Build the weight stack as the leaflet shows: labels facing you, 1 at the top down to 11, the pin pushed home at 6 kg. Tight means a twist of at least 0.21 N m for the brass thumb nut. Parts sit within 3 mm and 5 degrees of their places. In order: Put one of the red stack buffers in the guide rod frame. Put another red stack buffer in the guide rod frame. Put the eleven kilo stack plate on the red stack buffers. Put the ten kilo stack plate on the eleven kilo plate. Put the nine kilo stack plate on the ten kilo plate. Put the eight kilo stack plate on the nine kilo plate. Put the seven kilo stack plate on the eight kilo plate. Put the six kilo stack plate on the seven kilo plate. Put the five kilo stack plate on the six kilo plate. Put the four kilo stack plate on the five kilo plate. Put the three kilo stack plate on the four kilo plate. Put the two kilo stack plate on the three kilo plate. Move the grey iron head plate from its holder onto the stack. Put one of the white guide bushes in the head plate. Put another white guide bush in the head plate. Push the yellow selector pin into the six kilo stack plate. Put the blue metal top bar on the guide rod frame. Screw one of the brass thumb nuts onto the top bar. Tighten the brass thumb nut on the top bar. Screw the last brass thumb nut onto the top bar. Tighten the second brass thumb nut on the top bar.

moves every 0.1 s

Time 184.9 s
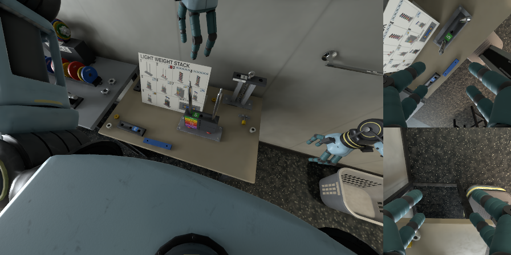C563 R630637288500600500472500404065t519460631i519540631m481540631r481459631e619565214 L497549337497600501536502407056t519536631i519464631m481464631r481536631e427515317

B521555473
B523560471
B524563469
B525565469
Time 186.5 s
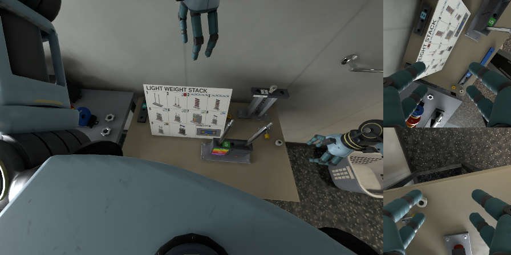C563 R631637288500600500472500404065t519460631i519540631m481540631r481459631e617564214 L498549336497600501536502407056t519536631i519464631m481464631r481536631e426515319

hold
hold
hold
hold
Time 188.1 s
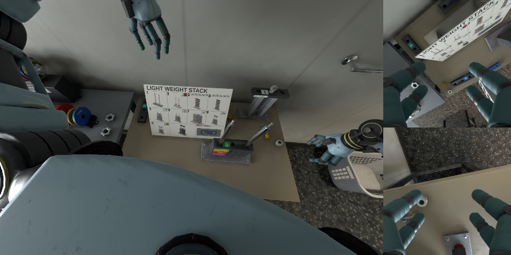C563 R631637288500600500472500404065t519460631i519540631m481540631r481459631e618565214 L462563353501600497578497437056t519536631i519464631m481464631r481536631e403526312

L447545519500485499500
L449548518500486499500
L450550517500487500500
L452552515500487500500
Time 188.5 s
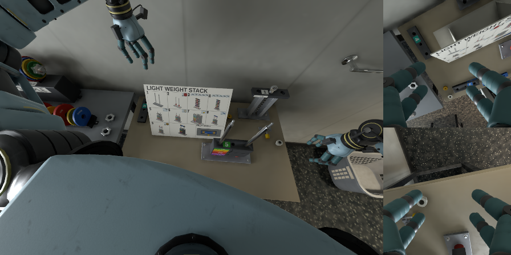C563 R631637288500600500472500404065t519460631i519540631m481540631r481459631e618565214 L445579360503600496587496451056t519536631i519464631m481464631r481536631e393535307

L454553514501487500500
L456555513501488499500
L458557512501489499500
L461559511501489499500
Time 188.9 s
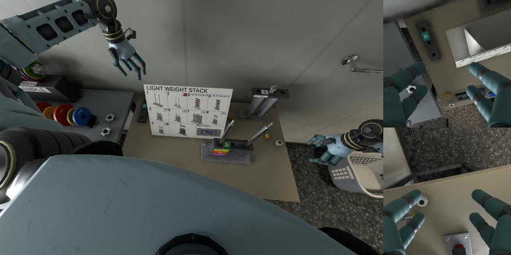C563 R631637288500600500472500404065t519460631i519540631m481540631r481459631e618565214 L431598364504600497593495463056t519536631i519464631m481464631r481536631e388541302

L464561510501489499500
L467563509501489500500e500510499
L470564508501490500500e503509503
L474565507501490499500e506509508
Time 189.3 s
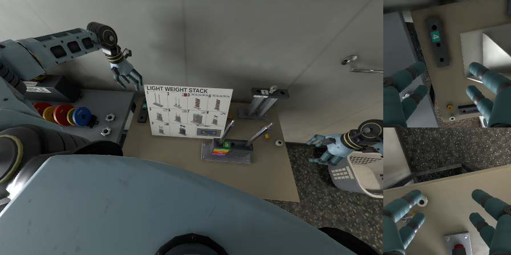C563 R631637288500600500472500404065t519460631i519540631m481540631r481459631e618565214 L420619368505600497597495475056t519536631i519464631m481464631r481536631e387546301

L477567507501491499500e509511510
L481568505501491499500e513514514
L484569504501491500500e517516517
L488569503501491500500
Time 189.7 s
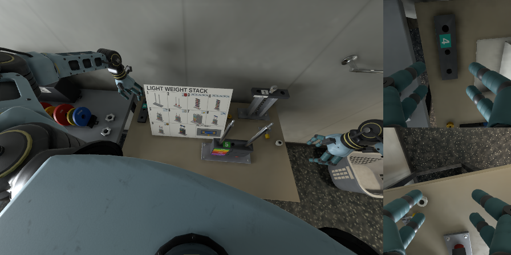C563 R631637288500600500472500404065t519460631i519540631m481540631r481459631e618565214 L414642369506600498599494485056t519536631i519464631m481464631r481536631e390550305

L491567502502492500500
L495559501502493499500
L498547500502495499500
L501529500
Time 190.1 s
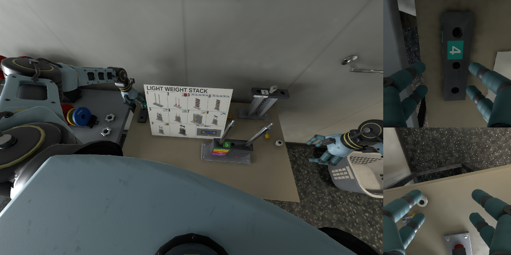C563 R631637288500600500472500404065t519460631i519540631m481540631r481459631e618565214 L411661370507600499600493493056t519536631i519464631m481464631r481536631e397558310

hold
hold
hold
hold
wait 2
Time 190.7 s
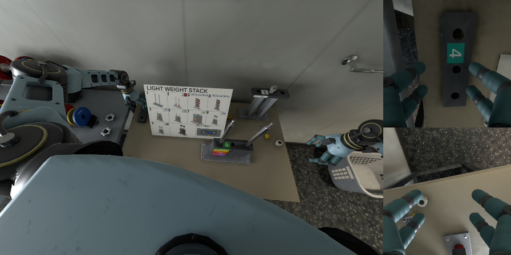C563 R631637288500600500472500404065t519460631i519540631m481540631r481459631e618565214 L412663370507600500600493493056t519536631i519464631m481464631r481536631e399560311

L501499499
hold
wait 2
Lt500510500i500508500m500508500r500510500
Lt500521500i500513500m500513500r500514500
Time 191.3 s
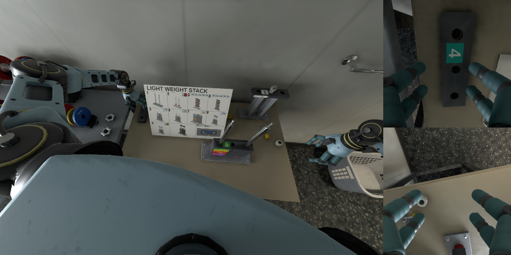C563 R631637288500600500472500404065t519460631i519540631m481540631r481459631e618565214 L412663370507600500600493493056t519538631i519465631m481465631r481537631e399560311

Lt500520500i500513500m500513500r500513500
Li500512500m500512500r500511500
Li500510500m500510500r500508500
Lr500508500
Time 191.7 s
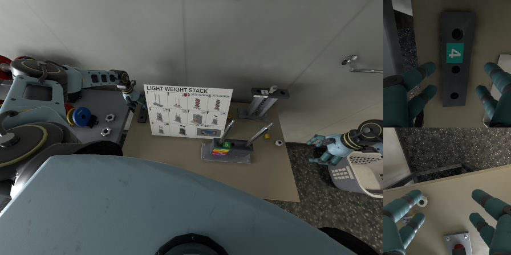C563 R631637288500600500472500404065t519460631i519540631m481540631r481459631e618565214 L412663370507600500600493493062t519557631i519479631m481479631r481551631e399560311

hold
hold
hold
L499507499
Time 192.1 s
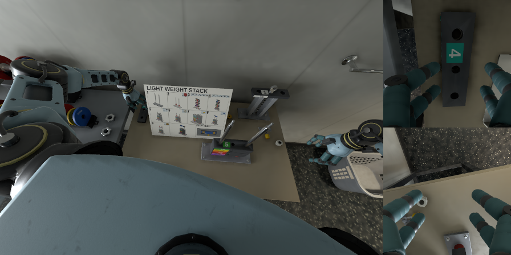C563 R631637288500600500472500404065t519460631i519540631m481540631r481459631e618565214 L412663370507600500600493493058t519557631i519483631m481483631r481557631e399560311

L499514500
L498520500
L499521500500500500500
L499520500
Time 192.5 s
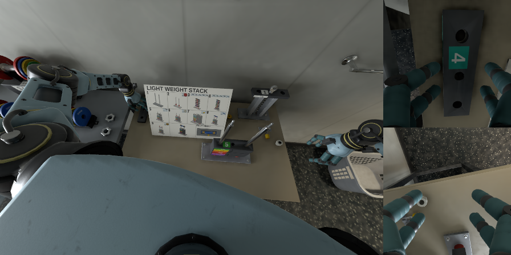C563 R631637288500600500472500404065t519460631i519540631m481540631r481459631e618565214 L412669370507600499600493493058t519557631i519483631m481483631r481557631e402564312

L500518499
L500512499
hold
hold
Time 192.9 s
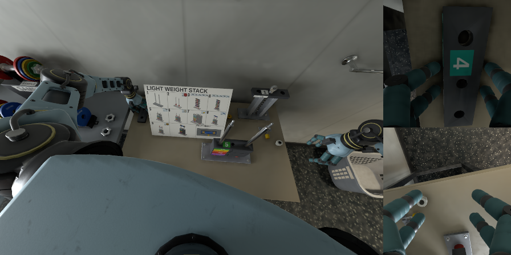C563 R631637288500600500472500404065t519460631i519540631m481540631r481459631e618565214 L412673370507600499600493493058t519557631i519483631m481483631r481557631e405568313

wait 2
Lt500496500i500506500m500506500r500496500
hold
Lt500496500i500506500m500506500r500496500
Lt500496500i500506500m500506500r500496500
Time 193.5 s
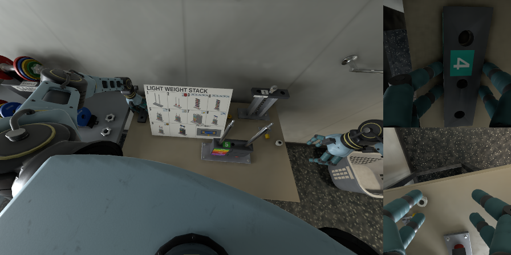C563 R631637288500600500472500404065t519460631i519540631m481540631r481459631e618565214 L412673370507600500600493493049t519553631i519488632m481488632r481553631e405568313

Lt500496500i500501500m500506500r500496500
Lt500499500i500503499m500503499r500499500
Lt500487501i500520490m500519490r500479501
Lt500473499i500535476m500534476r500458496
Lt500462495i500543464m500542464r500443487
Li500542465
Lm500541465r500445487
Lt500464496
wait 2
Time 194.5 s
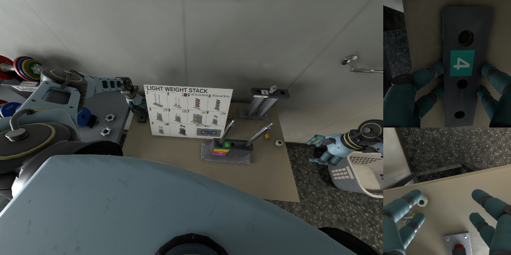C563 R631637288500600500472500404065t519460631i519540631m481540631r481459631e618565214 L412674370507600499600493493043t519550631i519491631m481491631r481550631e405568313

L500491499
L500482499500499500500
L500471500500498500500
L501464500500496499500
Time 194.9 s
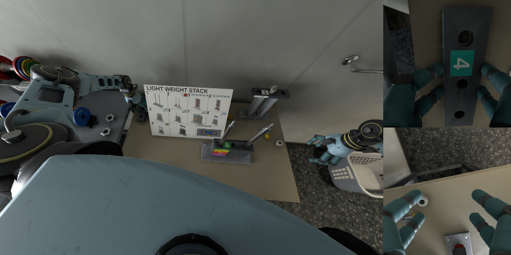C564 R631637287500600500472500404065t519460631i519540631m481540631r481459631e618565213 L412669370506600499600494494043t519550631i519491631m481491631r481550632e403565312

L503462501500494499500
L504468502500492499500
L503478502
L502488501
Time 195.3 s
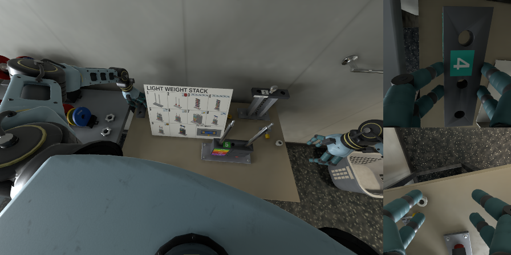C563 R631637287500600500472500404065t519460631i519540631m481540631r481459631e618565214 L412660371506600500600494502043t519550631i519491631m481491631r481550632e399559311

hold
L501495499
hold
hold
B498498502
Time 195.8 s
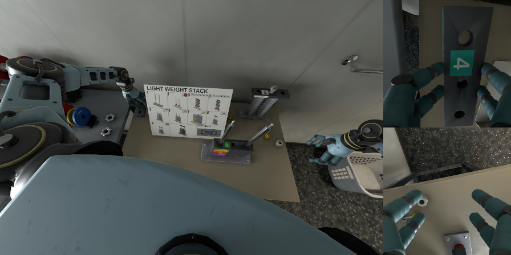C564 R631637287500600500472500404065t519460631i519540631m481540631r481459631e618565213 L413660371506600500600494502043t519550631i519491631m481491631r481550632e399559311

B491491508
B482481517
B473471526
B465463533
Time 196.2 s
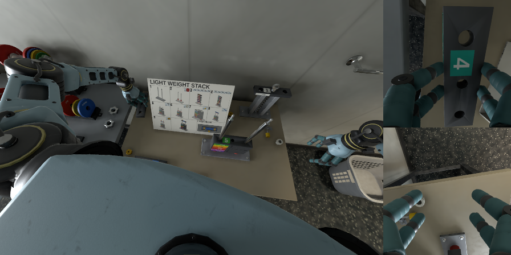C564 R632637286500600500472500404065t519460631i519540631m481540631r481459631e618564212 L413660370507600500600493502043t519550631i519491631m481491631r481550632e399558312

B460457539
L501495497 B457453542
B456452542
B458454541
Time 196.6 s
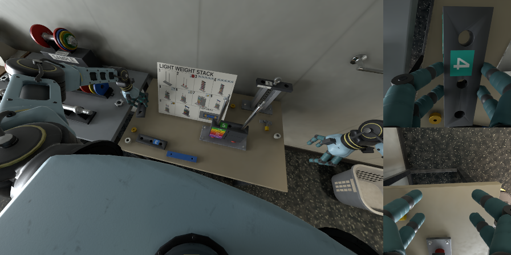C563 R632637287500600500472500404065t519460631i519540631m481540631r481459631e617564215 L413660371507600500600493502043t519550631i519491631m481491631r481550632e399559315

B462459537
B468465532
B475473524
B483483516
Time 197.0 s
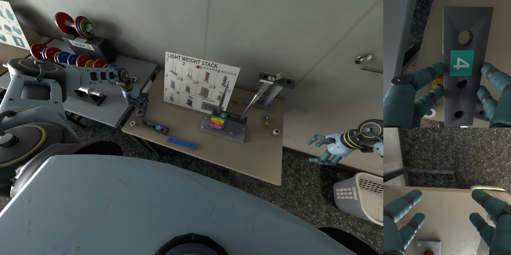C563 R631637288500600500472500404065t519460631i519540631m481540631r481459631e617565216 L412660372506600500600494502043t519550631i519491631m481491631r481550632e398559314

B492493507
hold
hold
Li500541466m500541466r500446487
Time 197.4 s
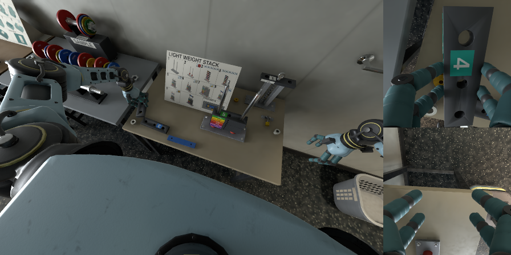C564 R632637287500600500472500404065t519460631i519540631m481540631r481459631e618565213 L413661371507600500600493502043t519550631i519491631m481491631r481550632e399559310

hold
hold
L501495497500500499500
hold
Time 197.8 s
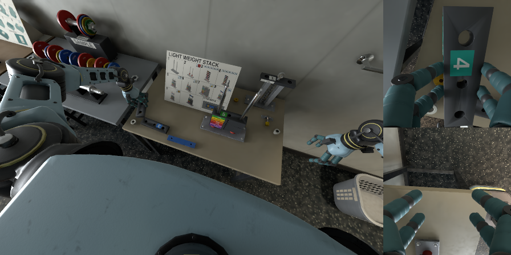C563 R631637287500600500472500404065t519460631i519540631m481540631r481459631e618564214 L412660372507600500600493502043t519550631i519491631m481491631r481550632e398559311

hold
hold
hold
hold
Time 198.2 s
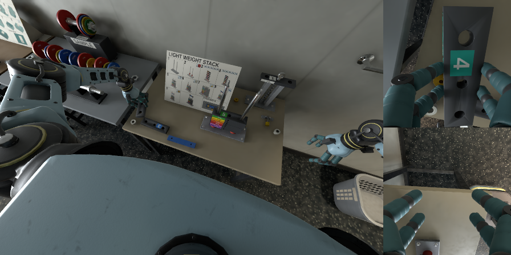C564 R631637287500600500472500404065t519460631i519540631m481540631r481459631e618564213 L413660371507600500600493502043t519550631i519491631m481491631r481550632e399559311

L504488501500496499500
L510481505500492499500
L521469509500486500500
L531460510500481500500
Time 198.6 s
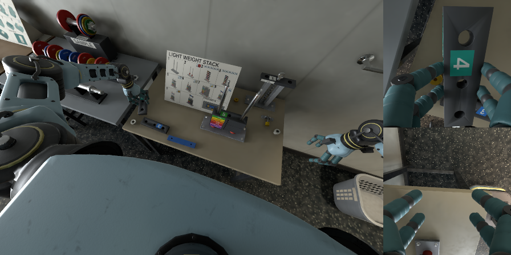C564 R631637287500600500472500404065t519460631i519540631m481540631r481459631e618565213 L416655373507600500599493512043t519550631i519491631m481491631r481550632e399557311

L541452508500479500500
L547448504500479499500
L551446499500481499500
L552447495500482499500
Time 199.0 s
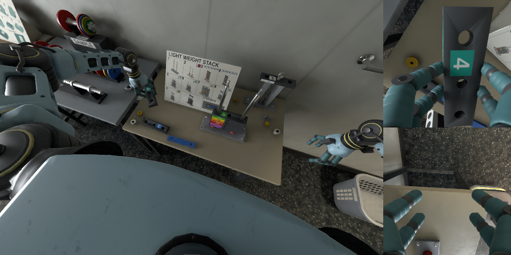C564 R631637287500600500472500404065t519460631i519540631m481540631r481459631e618564213 L431639375506600502594494535043t519550631i519491631m481491631r481550632e398551312

L552448492500484499500
L552449490500485499500e509482507
L552449488500486499500e511480508
L553449486500487499500
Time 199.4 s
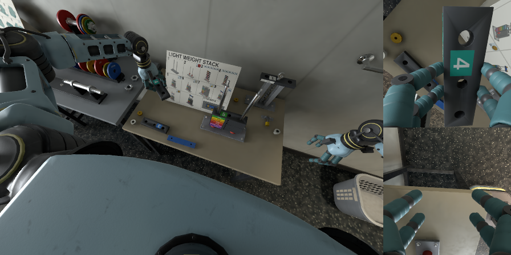C564 R631637287500600500472500404065t519460631i519540631m481540631r481459631e618564213 L448624373506600503586494550043t519550631i519491631m481491631r481550632e400544313

L552450484500488499500
L552450482500488499500
L551451481500488499500
L552452480500489499500
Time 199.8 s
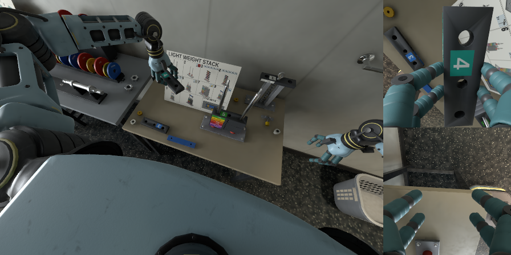C564 R631637287500600500472500404065t519460631i519540631m481540631r481459631e618564213 L465608368505600504578493562043t519550631i519491631m481491631r481550632e404538316

L552452479500489499500
L552452478500490499500
L552453477500490499500i500541468r500447488e531477510
L552454476500490499500e534476509
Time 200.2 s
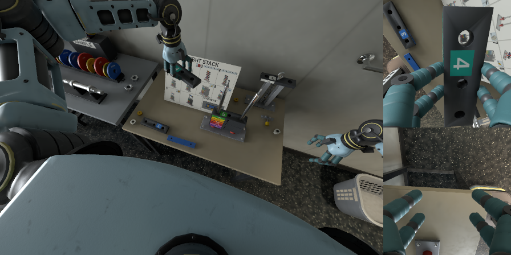C564 R631637287500600500472500404065t519460631i519540631m481540631r481459631e618564213 L482594361504600504570494571043t519550631i519491631m481491631r481550632e412532319

L552455475500490499500e537476508
L552456474500490499500e539478506
L552457473500490499500e541479504
L552457473501490499500e544479502
